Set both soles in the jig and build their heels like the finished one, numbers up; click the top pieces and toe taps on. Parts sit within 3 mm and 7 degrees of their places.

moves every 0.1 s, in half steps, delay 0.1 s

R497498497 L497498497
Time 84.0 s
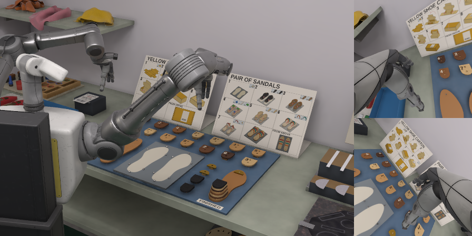C524 R529676698500600500513500599104t509490633i525612635m507613635r489613631e511608589 L429680753500600500487500401104t509510633i525388635m506387635r489387631e339634717

R499496497 L496496499
R499490497e503494505 L498490499e504494501
R496482499e503484505 L499482497e504486501
R497474497e504476506 L497474497e504478501
R497466497e504470506 L497468497e504472501
R499460497e504464506 L496460499e504466501
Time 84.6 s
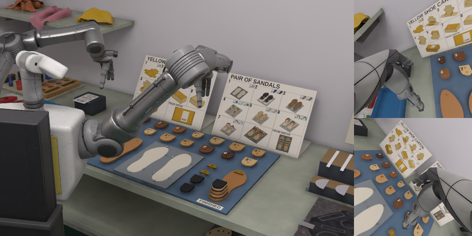C524 R529673698500600500513500599104t509490633i525612635m507613635r489613631e511605589 L429677753500600500487500401104t509510633i525388635m506387635r489387631e339631717

R499454497e503460505 L498454499e504460501
R497448497e501458504 L499448497e504456499
R496448499e501458504 L497448497e504458499
R496452499e503460505 L497452497e502460501
R497456497e503460505 L496458499e504460501
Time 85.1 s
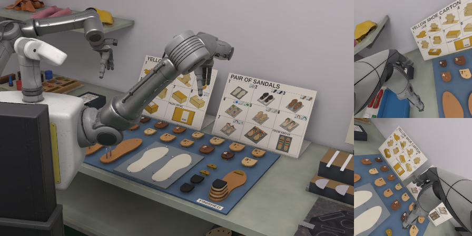C524 R529660698500600500513500599104t509490633i525612635m507613635r489613631e511593589 L429664753500600500487500401104t509510633i525388635m506387635r489387631e339619717

R499458497e503460505 L498460499e504462501
R499456497e504460506 L499458497e504462501
R497454497e504460506 L497456497e504460501
R497458497e504460506 L497458497e502462501
R497458497e504460506 L497456497e504462501
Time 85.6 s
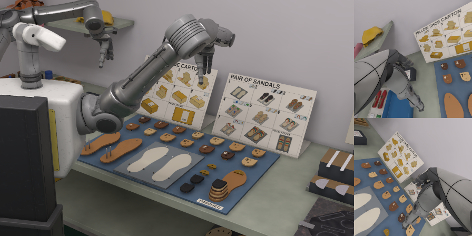C524 R529648698500600500513500599104t509490633i525612635m507613635r489613631e511582589 L430653753500600500487500401104t509510633i525388635m506387635r489387631e339608717

R496454499e504460506 L496454499e504460501
R496456499e504460506 L496456499e504460501
R497456497e503458505 L497456497e504460501
R497456497e503458505 L499458497e504460501
R497454497e503460505 L499456497e504460501
